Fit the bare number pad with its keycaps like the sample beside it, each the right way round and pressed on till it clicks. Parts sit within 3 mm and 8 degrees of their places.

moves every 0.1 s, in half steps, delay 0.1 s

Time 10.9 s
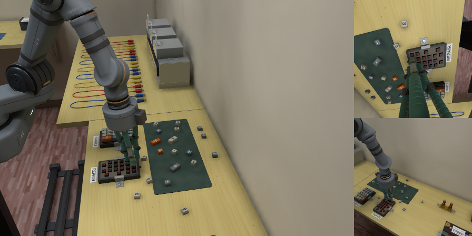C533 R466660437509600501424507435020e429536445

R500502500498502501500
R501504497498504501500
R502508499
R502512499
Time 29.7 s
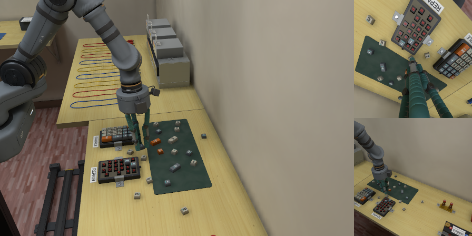C533 R467659450507599490401508515020e426539461

R453504463496536500500
R474506478496520500500
R489506490498508501500
hold
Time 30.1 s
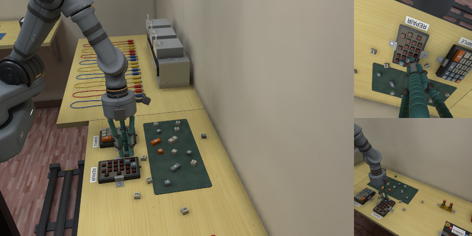C533 R459660445505599487406509533020e423538459

hold
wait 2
R502500499
hold
R502500499
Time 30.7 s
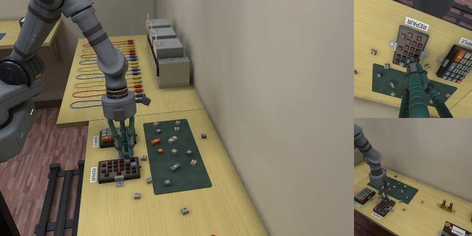C533 R460660444504599487406508532020e423538459

hold
hold
R500502500499498498500
R500504500499496498500
R498508501
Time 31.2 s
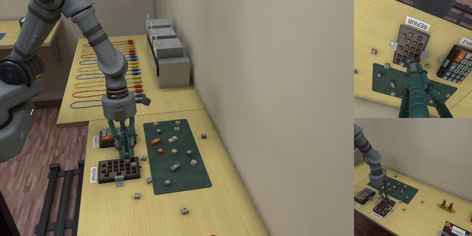C533 R460660444505599487405509531020e423538459

R500510500
R500508500
R500506500
hold
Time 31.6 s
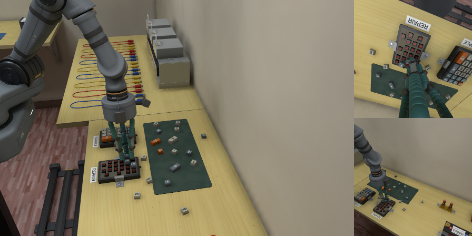C533 R460662444505599487405509531020e424540459

R500502500
hold
R500502500500500500510
hold
R500498500500500500504
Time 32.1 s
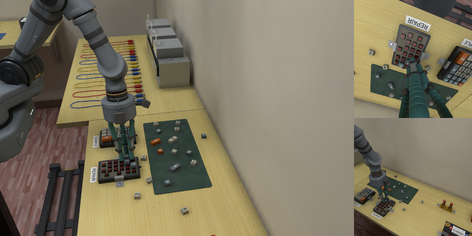C533 R460663444505599487405509531023e425540459

R500490500
R500486500
R500490500
hold
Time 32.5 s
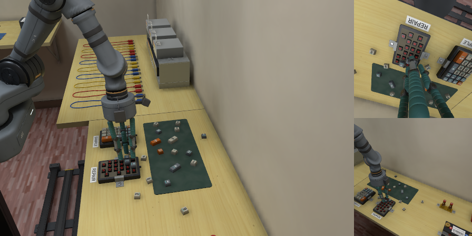C533 R460661444505599487405509531030e423539459

hold
hold
hold
hold
R500500500507500503481
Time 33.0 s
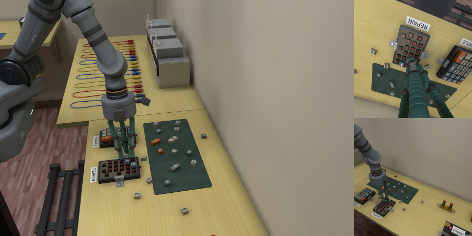C533 R460660444505599487405509531025e423539459

R500500500515500505500
R501500497519500507500
R499500498517500508500
R498500501512500504500
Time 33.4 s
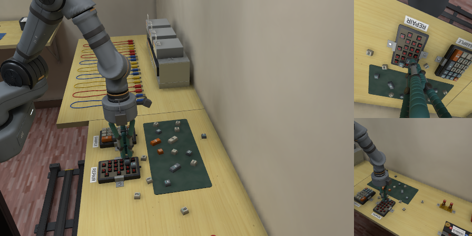C533 R460660444500600498405501531002e427538453

R499502503
R500510500
R500516500
R500516500
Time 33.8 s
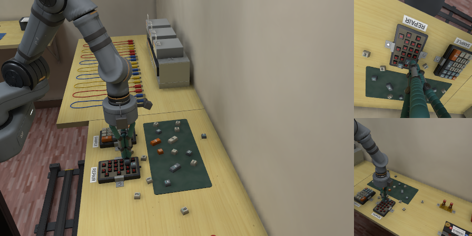C533 R460662444500600501405500532003e428539452

R500514500
R500518500
R500522500
hold
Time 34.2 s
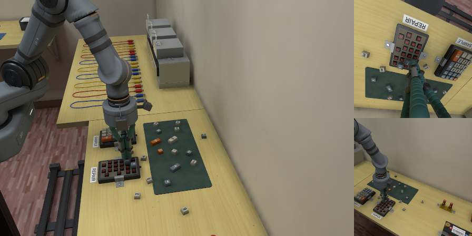C533 R460663444501600500405501532002e429539452

hold
R500504500
R503488501501498502524
R514480508500484500500
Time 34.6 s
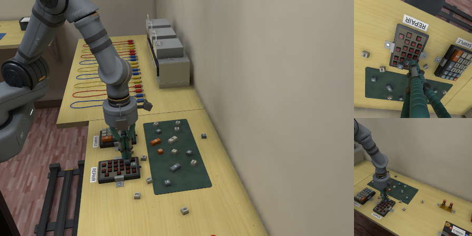C533 R460662444500600501405500531003e428539452

R530480517499466498500
R554490530500442496500
R573498541500422496500
R581500546500414496500
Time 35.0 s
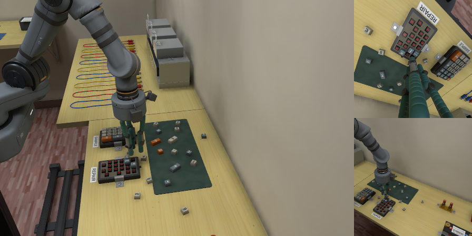C533 R471659451502600500401502490030e432540455

R581500546500412493500
R581500546500412493500
R582500548498412494500
R582500548497412492500
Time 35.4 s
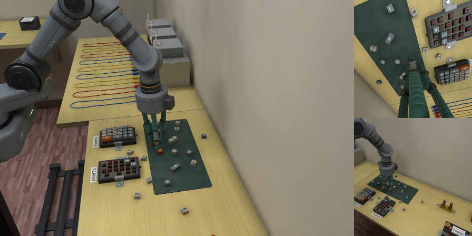C533 R489659461505600502429505430030e442545459

R581500546497412492500
R580500544496412490500
R583502545496414490500
R581512546495414492500
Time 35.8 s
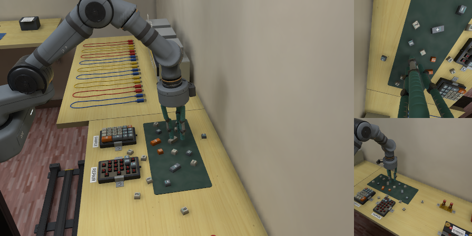C533 R506659471509600503488504401030e451553462

R580522544494414490500
R573524541494422490500
R562522534495434492500
R544516524497454495500
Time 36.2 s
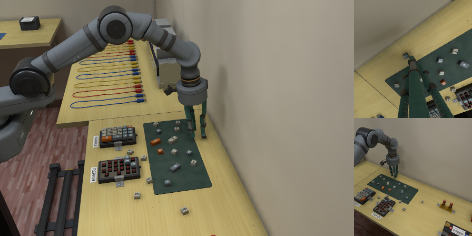C533 R521664480512599504546498411030e461566464

R526512512498474497500
R512506504500490496500
R503500501501498497500
R500498500
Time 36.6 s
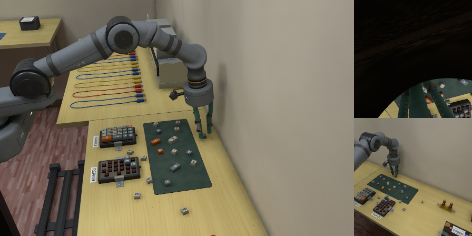C533 R525666482513599504556496417030e463570464

hold
hold
R500506500
R503514501
R503516501
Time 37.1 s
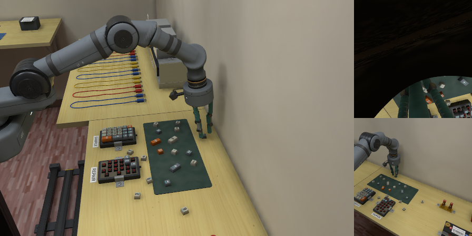C533 R525667482513599505556496417030e463571465

R503514501
hold
R500504500500500500488
hold
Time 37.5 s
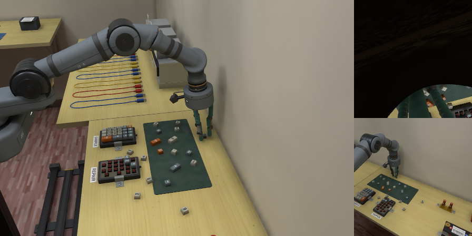C533 R525669482513599505556496417030e464572465

hold
hold
hold
hold
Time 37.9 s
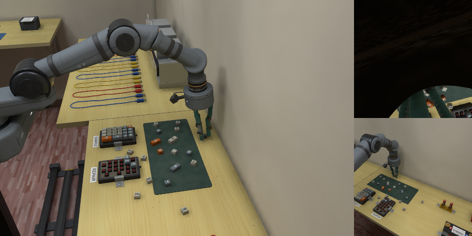C533 R525669482513599505556496417022e464572465

R500498500500500500495
R500482500
R498466497500502500500
R483456487501510502500
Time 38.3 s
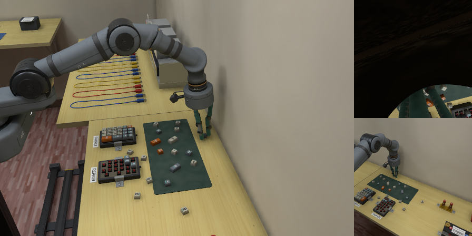C533 R525667482513599505556496417021e463569464

R465454475501522502500
R437468457499540503500
R416484442499554506500
R407494436499558506500e447442491
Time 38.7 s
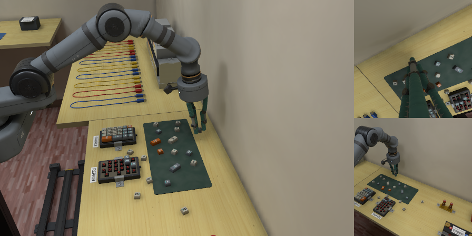C533 R515659475513599502535497407021e454554461

R406498434499560506500
R407502436499560506500
R407502436498560504500
R408502433498560504500
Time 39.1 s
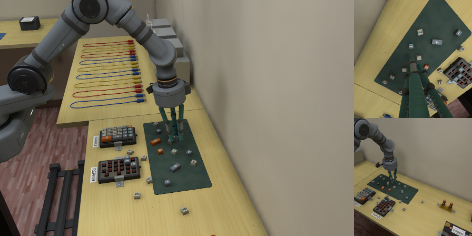C533 R495658460511599497491498400021e442544458

R406500434497560502500
R409500434497560502500
R412502435496560500500
R418506441496554500500
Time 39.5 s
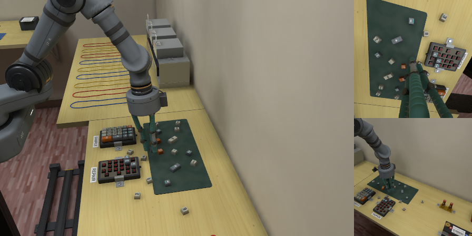C533 R475658446508599492448497415021e431538454

R430508449497544499500
R453508466497532499500
R474508481498518501500
R490506492498508501500
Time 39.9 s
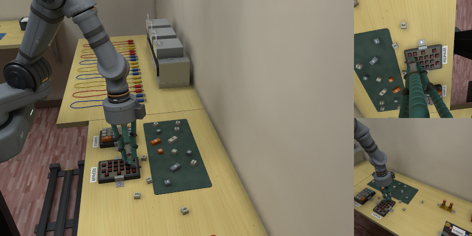C533 R462659436506599488425497434021e427536452

hold
hold
hold
R501502497
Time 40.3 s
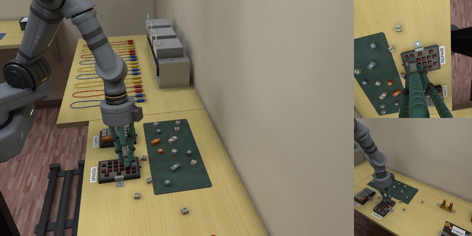C533 R461660436506599488424496435021e427537452

R501506497499498498500
R499508498
R498508501
R500506500
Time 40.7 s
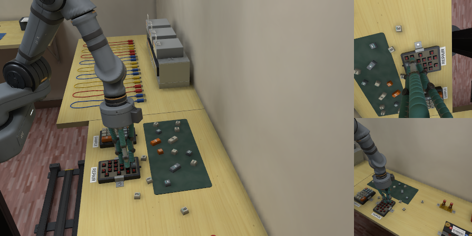C533 R461662436507599487424497435021e428537452

R500504500
R500502500
R500502500500500500510
hold
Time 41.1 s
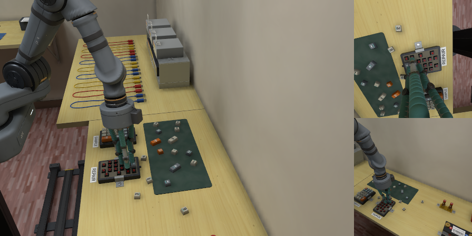C533 R461662435507599487424497435021e428538452

R500500500500500500505
R501494502
R501490502
R500492500
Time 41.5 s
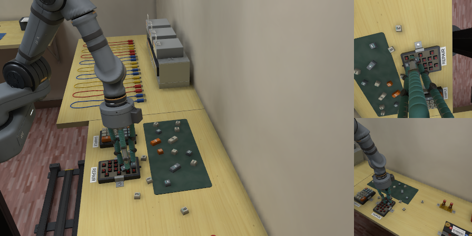C533 R461661436507599487424497435031e427537452

hold
hold
hold
hold
hold
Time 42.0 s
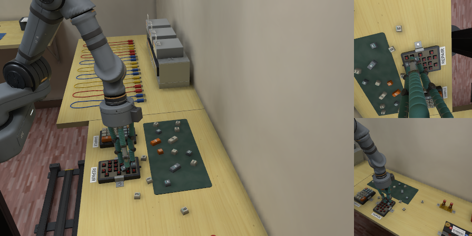C533 R461661436507599487424497435026e427537452

R498496497509490499504
R495490492519480497500
R495488484523476495500
R495494484523478492500
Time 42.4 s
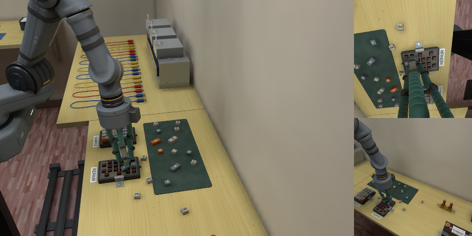C533 R460659434509600499432505426030e426533444

R494500490522478491500
R496500490521478492500
R496500490521480492500
R496500490520480490500e496514460
